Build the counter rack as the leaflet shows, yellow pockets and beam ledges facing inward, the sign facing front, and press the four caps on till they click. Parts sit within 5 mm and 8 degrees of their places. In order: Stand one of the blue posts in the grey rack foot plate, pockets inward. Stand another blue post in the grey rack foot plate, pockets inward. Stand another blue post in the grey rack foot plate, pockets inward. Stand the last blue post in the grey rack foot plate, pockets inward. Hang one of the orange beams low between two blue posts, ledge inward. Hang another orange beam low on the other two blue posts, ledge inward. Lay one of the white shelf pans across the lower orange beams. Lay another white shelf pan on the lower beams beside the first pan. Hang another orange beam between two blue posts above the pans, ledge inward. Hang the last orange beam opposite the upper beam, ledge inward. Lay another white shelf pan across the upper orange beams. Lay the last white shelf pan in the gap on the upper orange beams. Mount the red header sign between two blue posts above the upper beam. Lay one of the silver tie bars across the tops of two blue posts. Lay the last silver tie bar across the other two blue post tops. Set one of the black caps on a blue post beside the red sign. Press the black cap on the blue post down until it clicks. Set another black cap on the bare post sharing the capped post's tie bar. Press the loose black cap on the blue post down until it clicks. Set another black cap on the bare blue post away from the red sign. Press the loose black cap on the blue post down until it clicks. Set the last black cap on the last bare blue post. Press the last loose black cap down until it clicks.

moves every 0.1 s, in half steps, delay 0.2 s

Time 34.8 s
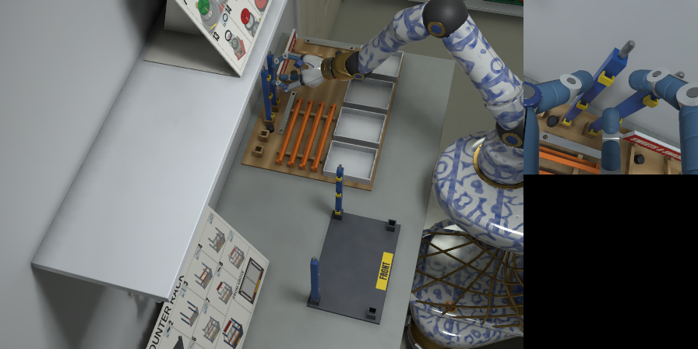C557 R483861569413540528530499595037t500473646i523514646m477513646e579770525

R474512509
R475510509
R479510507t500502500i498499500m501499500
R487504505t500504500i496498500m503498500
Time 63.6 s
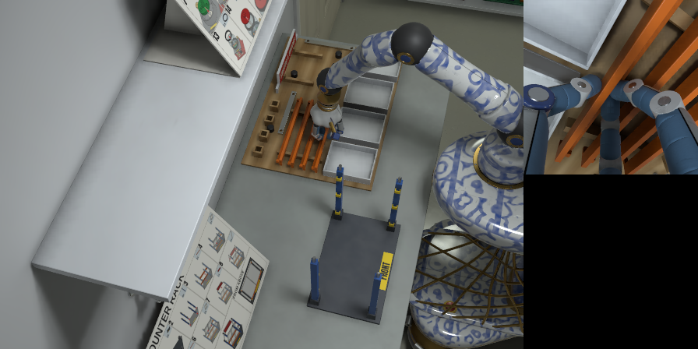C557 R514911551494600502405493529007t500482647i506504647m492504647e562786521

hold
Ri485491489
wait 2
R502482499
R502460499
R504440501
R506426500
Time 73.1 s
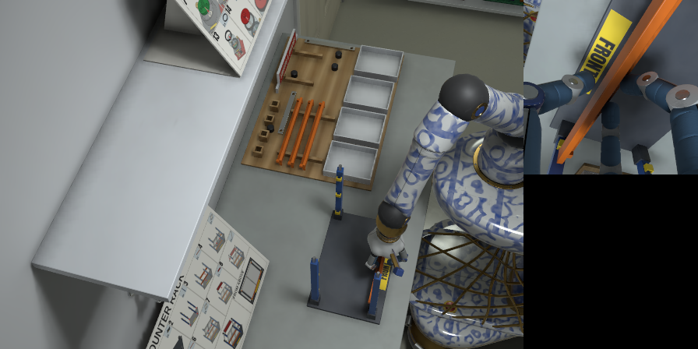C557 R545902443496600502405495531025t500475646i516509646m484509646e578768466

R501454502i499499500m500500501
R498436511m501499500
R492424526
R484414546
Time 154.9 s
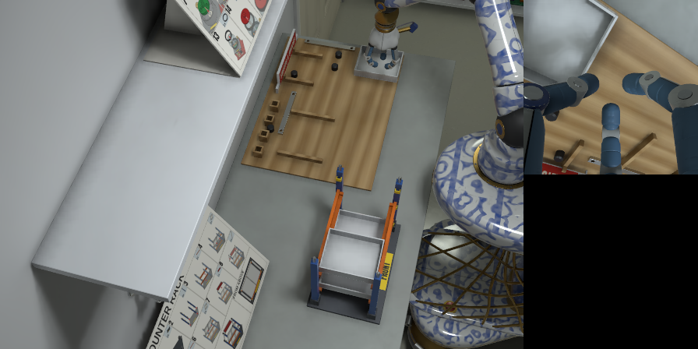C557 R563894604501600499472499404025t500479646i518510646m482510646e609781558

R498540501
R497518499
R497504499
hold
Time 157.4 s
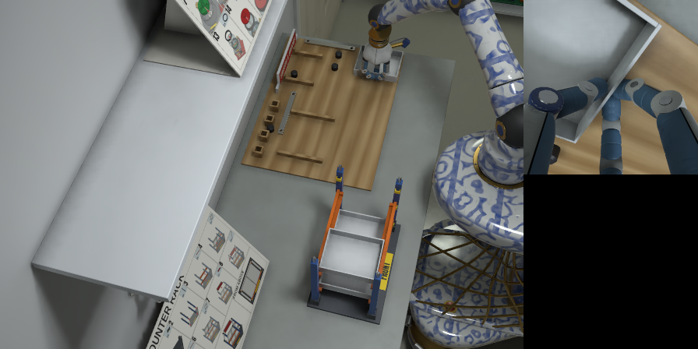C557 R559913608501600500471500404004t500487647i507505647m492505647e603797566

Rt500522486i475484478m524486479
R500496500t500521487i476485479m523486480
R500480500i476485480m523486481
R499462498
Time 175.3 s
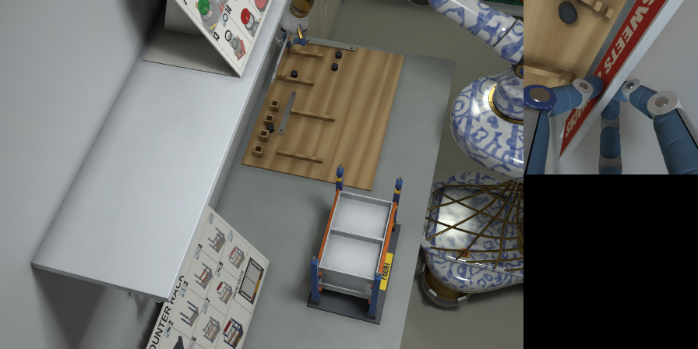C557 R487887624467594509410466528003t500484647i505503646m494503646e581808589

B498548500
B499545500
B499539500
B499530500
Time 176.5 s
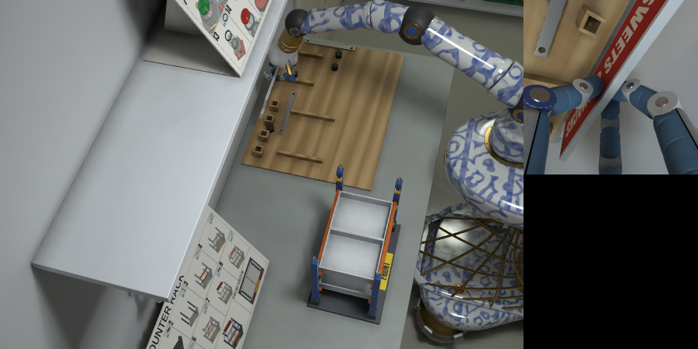C557 R478887591467594510410466528003t500484647i505503646m494503646e572808556

R507488478
R515476457
R524462428
R531452407499500498500
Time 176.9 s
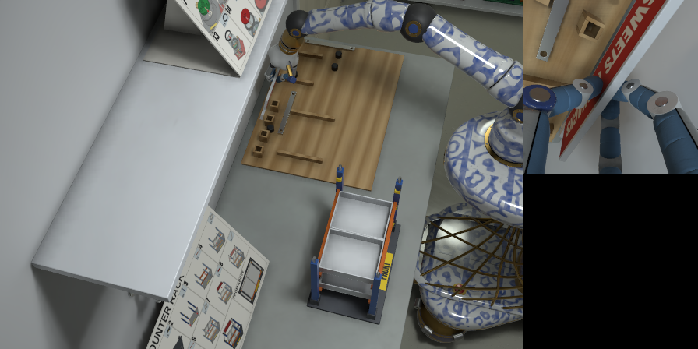C557 R479886590467594510410466528003t500484647i505503646m494503646e573805556

R534448397499498496500
R534446397
R533444395498500494500
R535444395498500494500
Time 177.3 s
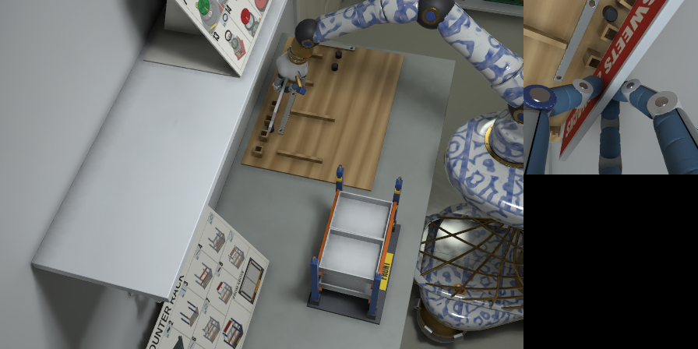C557 R486875569468594510410466527003t500484647i505503646m494503646e578786548

R535444395496498495500
R535442395495498493500
R533442395
R533444395498500494500
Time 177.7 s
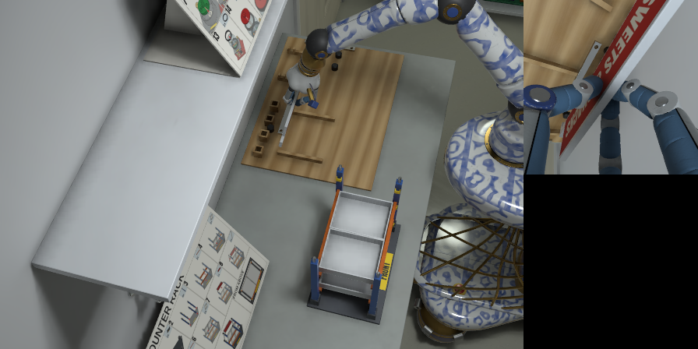C557 R493863546470595508409469527003t500484647i505503646m494503646e585771537

R536444396497498492500
R538444396e531470462
R537446394498500494500
R537448394498500494500
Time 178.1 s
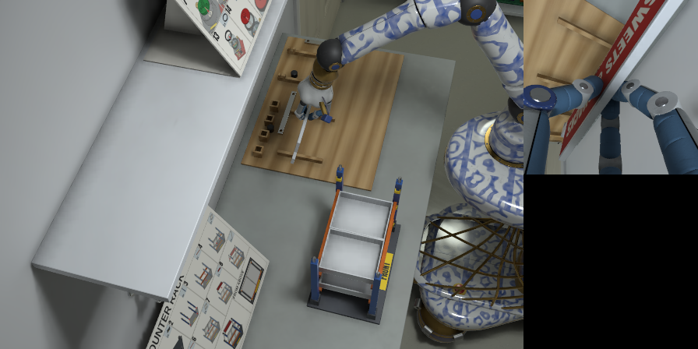C557 R501851524474596507408473527003t500484646i505503646m494503646e592762526

R539450393498498494500
R540454391497498492500
R540458391497498492500
R540466391498498494500
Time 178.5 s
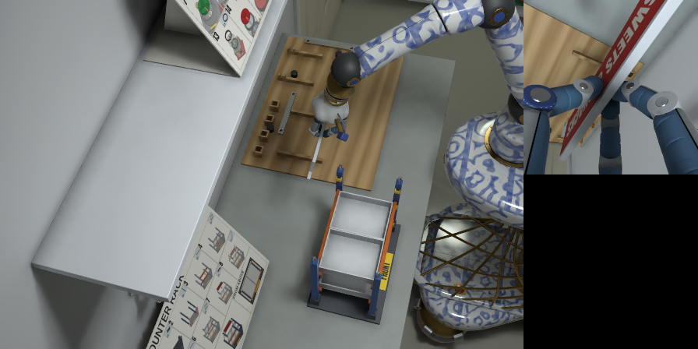C557 R510841501477597506407476526003t500484646i505503646m494503646e599756517

R542476388498498494500
R541484386497498492500
R538496385497498491500
R535512388497498491500
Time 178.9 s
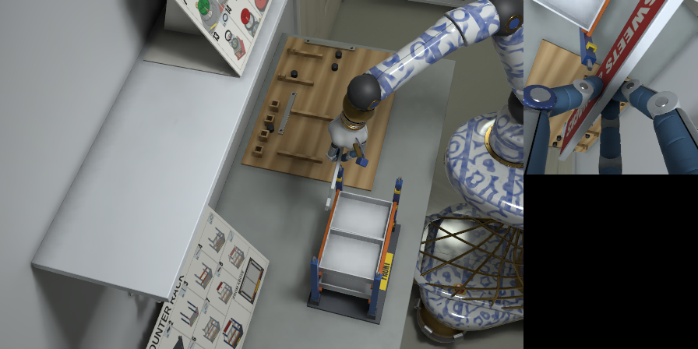C557 R518834480480598506405480526003t500484646i505503646m494503646e602754509

R521530397495500491500
R507544415495498493500
R490548448498492494500
R481540477499488496500
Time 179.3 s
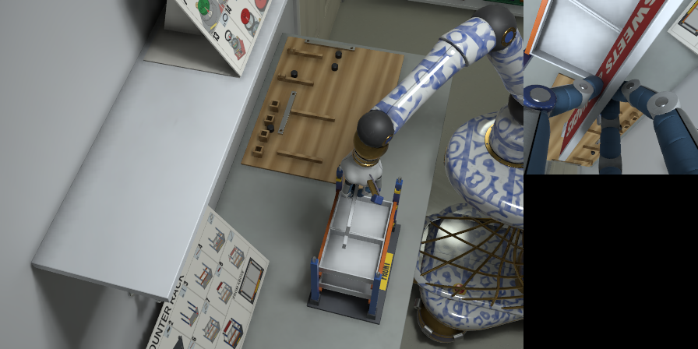C557 R525838454488599503404487525003t500484646i505503646m494503646e597758502

R485522494
hold
R501500502e497500510
hold
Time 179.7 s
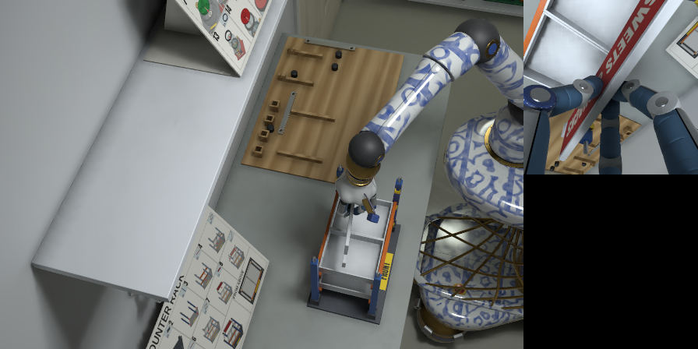C557 R522845449490599502403490520003t500484646i505503646m494503646e589763498

hold
R487500505499500498500
R474500509499500496500
R466502512498500494500
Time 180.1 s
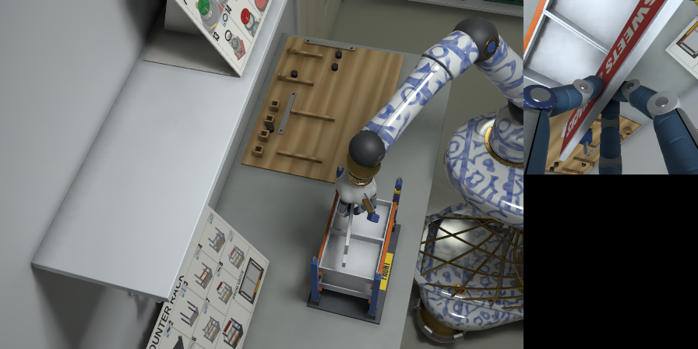C557 R522846449490599502403489520003t500484646i505503646m494503646e589763499

R466502512498500494500
R470502511499500496500
R474502511
R482500510
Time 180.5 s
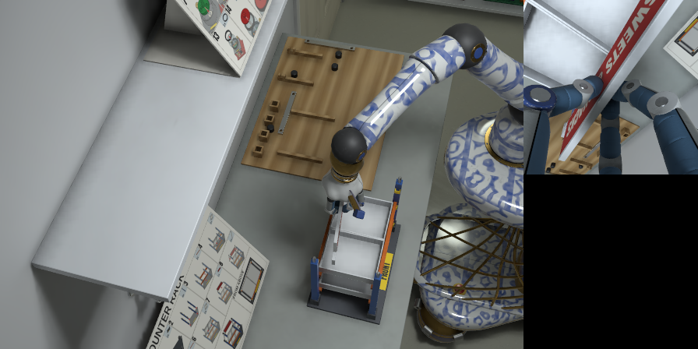C557 R515846451494600501402494520003t500484646i505503646m494503646e583767499

R491498510
R494498508500504500500
R491498505500508500500
R489498504500508500500
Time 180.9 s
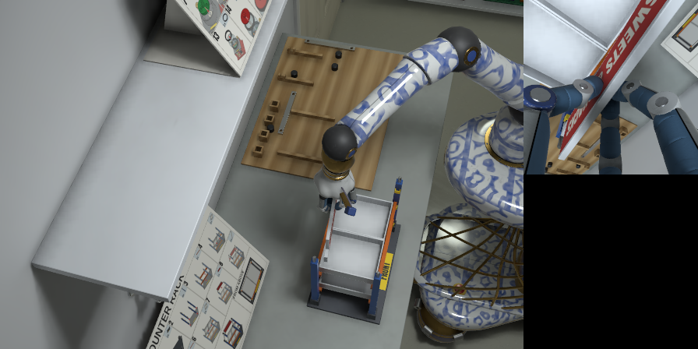C557 R512846453494600500402494520003t500484646i505503646m494503646e581769500

R489500504500508500500
R490500501500510500500
R490500497500508500500
R496500495500506500500
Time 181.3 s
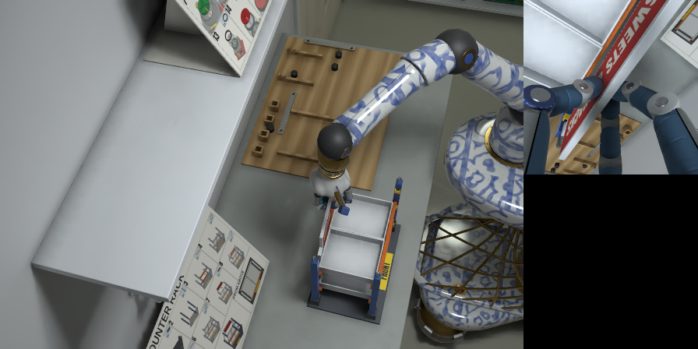C557 R509846454495600501404495526003t500484646i505503646m494503646e579771499

R499500498
hold
hold
R501502502500498500500
R501504502
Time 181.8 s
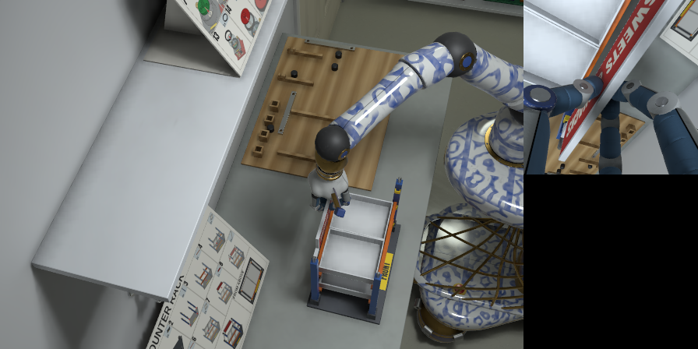C557 R508846454495600501405495530003t500484646i505503646m494503646e578772498

R501508502
R501510502
R501510502
R500510500
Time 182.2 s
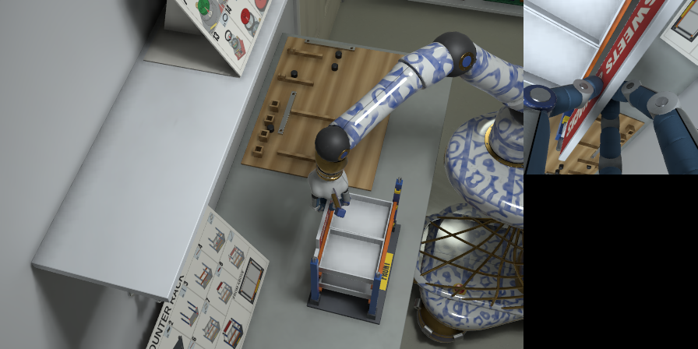C557 R508847454495600501405495529003t500484646i505503646m494503646e578772498

R500510500
R500508500
R500506500
hold
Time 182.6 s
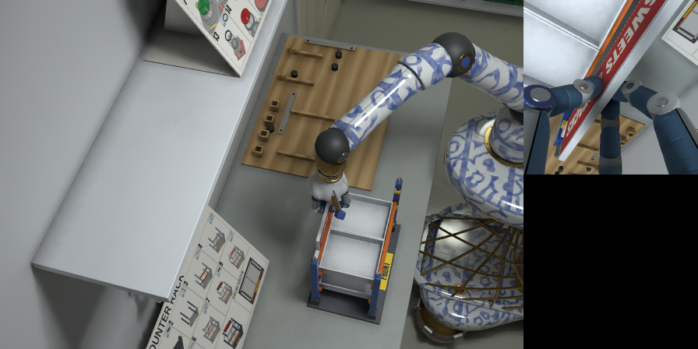C557 R509850454495600501405495529003t500484646i505503646m494503646e578772498

R500500500
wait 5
Rt500515493i482490487m517491488
Rt500507497i491495495m508495495
Rt500499500i500499500m501500500
Ri501500500m499500500
Rt500499500i501501500m499501500
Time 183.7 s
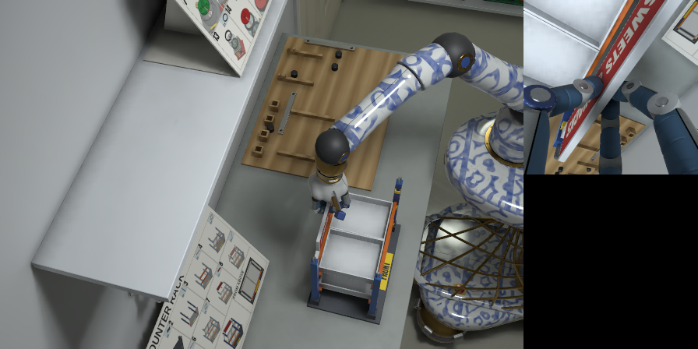C557 R509850454495600501405495529004t500483647i505503647m494503646e578772498

Rt500499499i502501499m499501499
Rt500497499i503501499m498501499
Rt500492500i510506500m490505500
Ri511506500m490506500
Rt500497500
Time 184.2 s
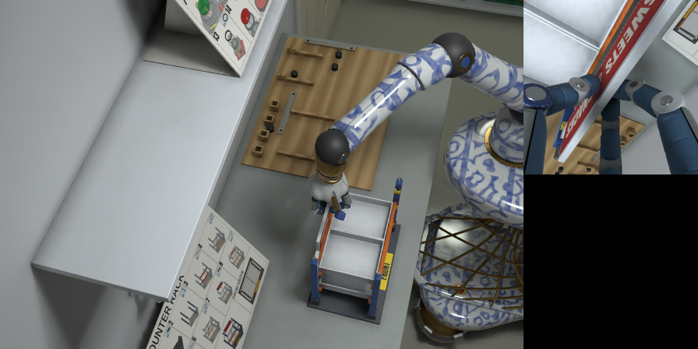C557 R509850454495600501405495529009t500481646i507504646m492505646e578772498

Rt500502500m497503501
R501486502t500504500m499501501
R503466501t500501500i503502500m497502500
R503448509500508500500
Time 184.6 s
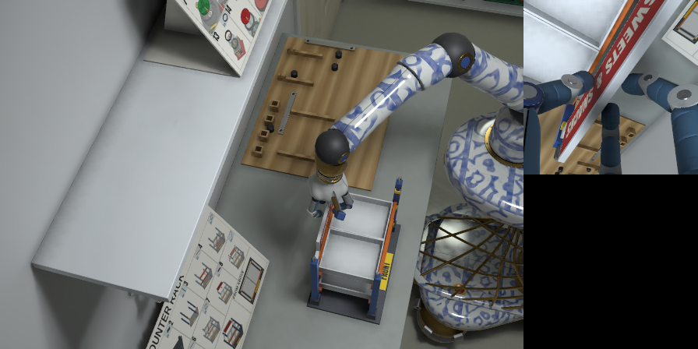C557 R509850454495600501405495529028t500475646i518510646m482510646e578772498

R502440525498522501500
R498444554497540503500
R494460580497556503500
R490480599496564501500
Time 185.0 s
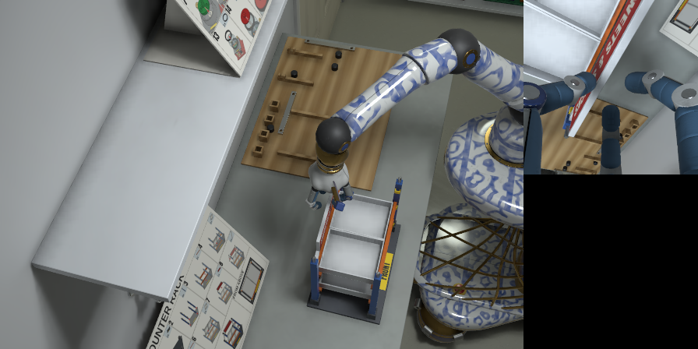C557 R509841456494600501407494536031t500476646i520512646m480512646e581769499

R489500608496568501500
R487514610497568503500
R487522610495568504500
R486528611495568504500
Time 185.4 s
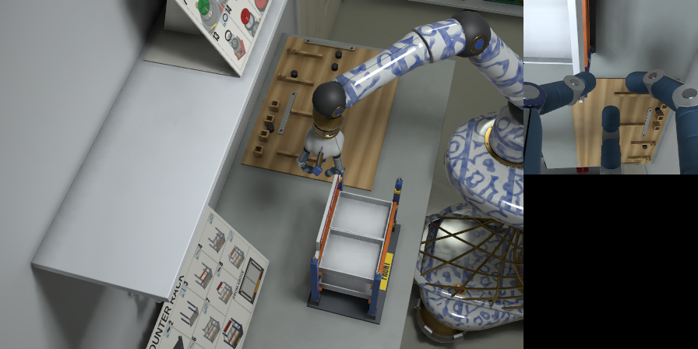C557 R507836476493600501433494574032t500476646i521512646m479512646e586764506

R483534610495568504500
R484542607495568504500
R486546605495568504500
R487550602495568504500e486514532
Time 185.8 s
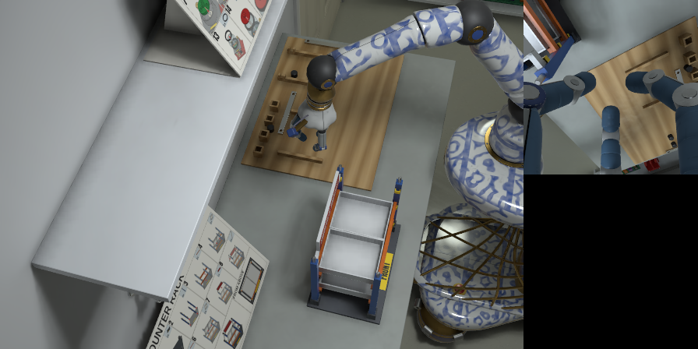C557 R504842500491600501479497598032t500476646i521512646m479512646e588763513

R484552601493568505500
R484556601494568506500
R485558598494568506500
R487558598493566505500
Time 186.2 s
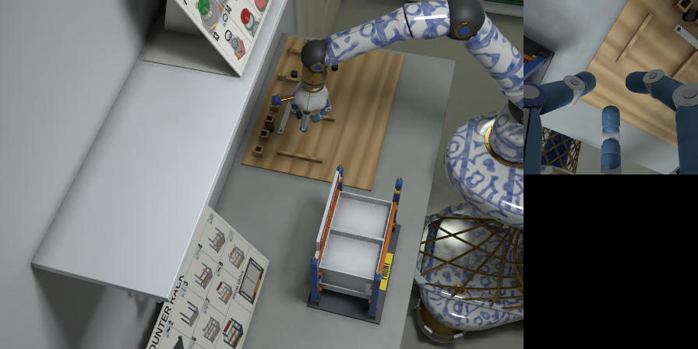C557 R500853523489599502531501595032t500476646i521512646m479512646e585766519

R487560598493566505500
R487562596493568505500
R487562596492568507500
R488566593492568507500
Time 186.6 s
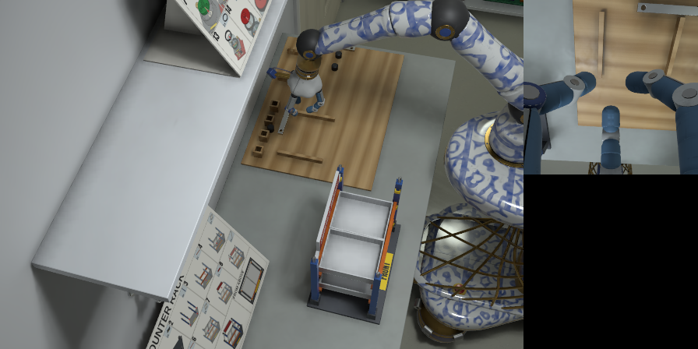C557 R497866544488599503573507568032t500476646i521512646m479512646e579773526

R487568589492568507500
R486574581492566507500
R486580577491566505500
R486582562491560505500
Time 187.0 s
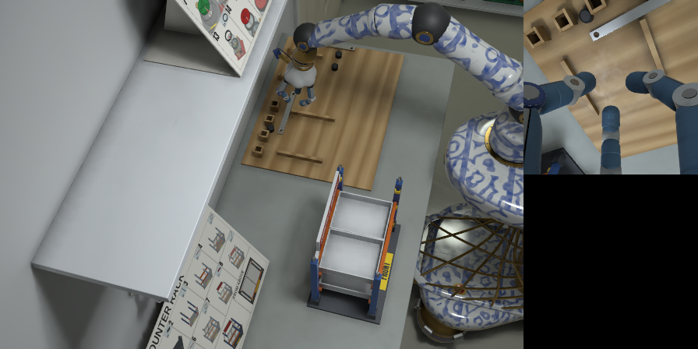C557 R494880565485599503597514521032t500476646i521512646m479512646e572784533

R485580543493546505500
R489570523497528503500
R491556510501512502500
R492534501501504502500
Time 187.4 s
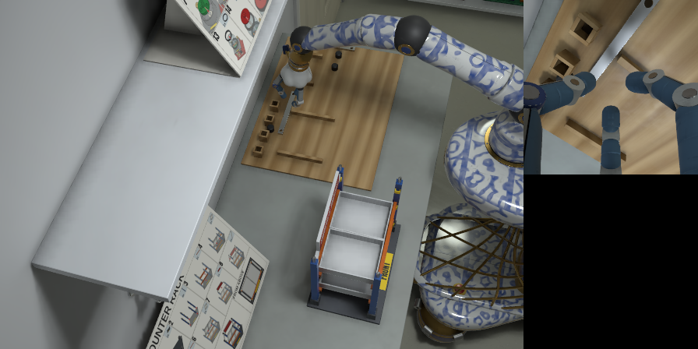C557 R491898578484599503596516477032t500476646i521512646m479512646e565800540

R496514499
hold
hold
R501500497
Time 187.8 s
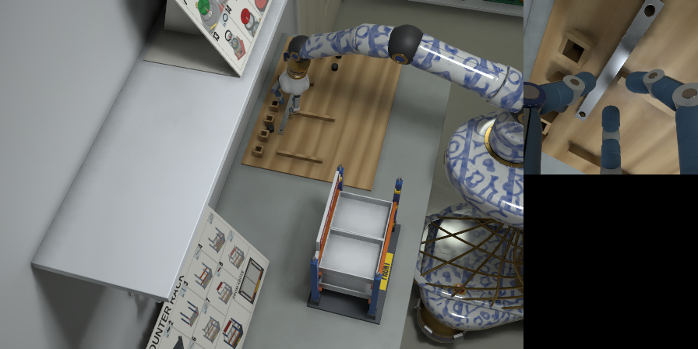C557 R490906580484599504594517471032t500476646i521512646m479512646e563807541

R501510497e500504506
R499522498502500499500e499512504
R500528500
R499526498
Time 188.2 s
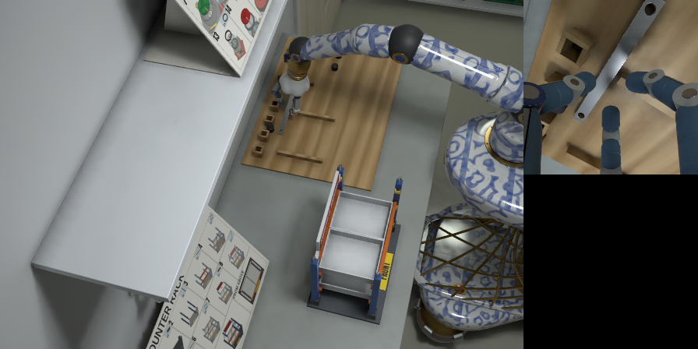C557 R490908579483599505594517471032t500476646i521512646m479512646e563807541

R499524498
R500522500
R500514500
hold
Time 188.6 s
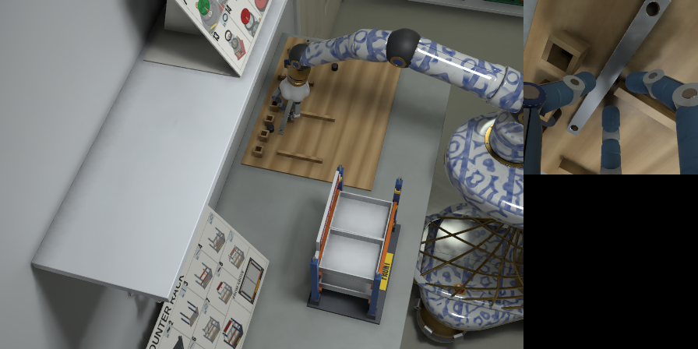C557 R490913579484599505594517472032t500476646i521512646m479512646e562811542

R500500500
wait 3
R500500500
R500502500
Rt500502500i498499500m501499500
Rt500505500i496498500m503498500
